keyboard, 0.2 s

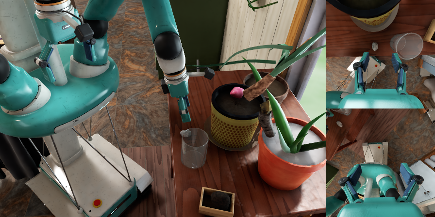R -210 336 509, 0 100 0, -66 0 -75, 96. L 62 571 622, 24 97 -2, -2 -1 -100, 60. Camera 711, -1 67 74, 100 2 0

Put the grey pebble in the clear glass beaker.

L> d4 f24 w16 q2 j7
